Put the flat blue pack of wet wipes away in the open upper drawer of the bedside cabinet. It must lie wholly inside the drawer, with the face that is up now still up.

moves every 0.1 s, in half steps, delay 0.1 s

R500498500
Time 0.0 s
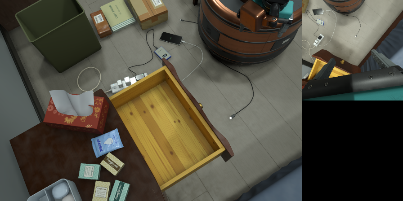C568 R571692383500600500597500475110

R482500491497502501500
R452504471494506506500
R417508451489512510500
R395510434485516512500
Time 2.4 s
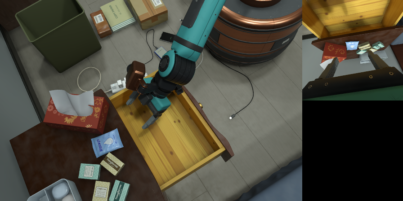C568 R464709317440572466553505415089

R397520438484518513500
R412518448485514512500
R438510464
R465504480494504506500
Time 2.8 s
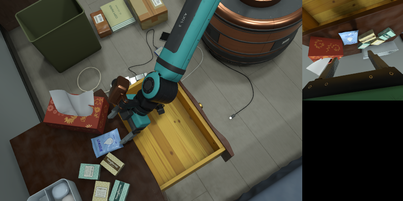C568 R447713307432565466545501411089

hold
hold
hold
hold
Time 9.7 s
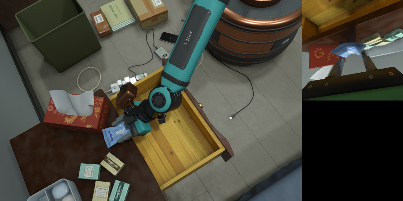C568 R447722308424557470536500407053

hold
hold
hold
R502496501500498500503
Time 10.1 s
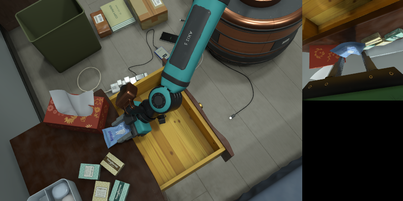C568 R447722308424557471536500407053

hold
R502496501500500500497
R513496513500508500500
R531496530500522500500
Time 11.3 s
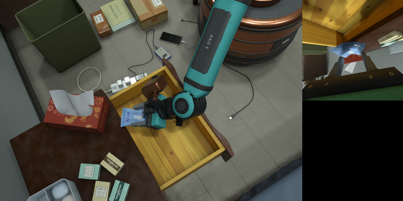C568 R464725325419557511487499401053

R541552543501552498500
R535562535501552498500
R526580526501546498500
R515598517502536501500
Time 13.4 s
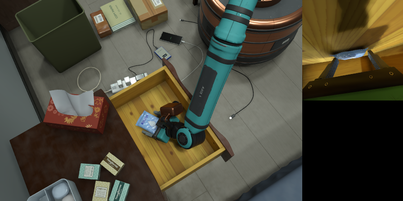C568 R471773332429557541450500413089

R503426499
R506392499
R508376498
R514366493
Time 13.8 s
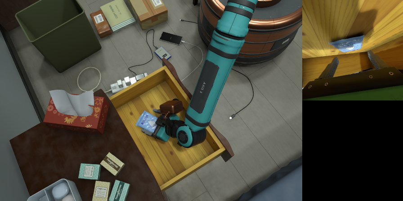C568 R471764332429557541450500413089

R525366488500500500510
R540372479
R556380470500500500510
R570392459
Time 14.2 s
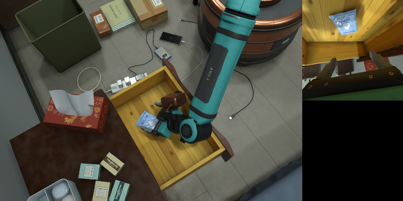C568 R475740329429557541450500413108

R576404457
R575418458
R566434464
R544456476
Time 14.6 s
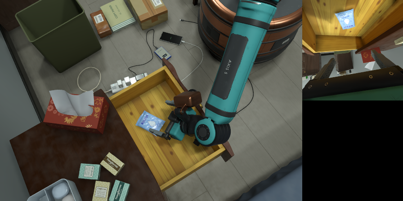C568 R487725323429557541450500413109

hold
hold
hold
hold
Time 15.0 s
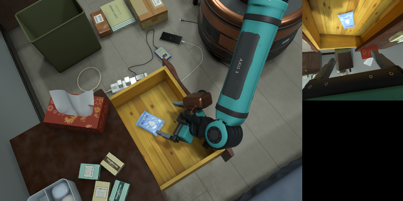C568 R491721320429557541450500413109

hold
hold
hold
hold
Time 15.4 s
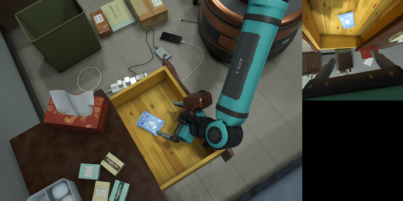C568 R491721320429557541450500413109

hold
hold
hold
hold
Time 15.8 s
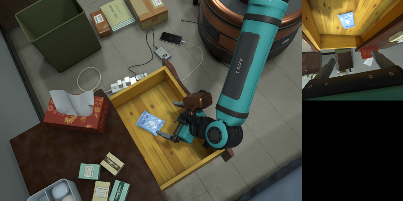C568 R491721320429557541450500413109

done
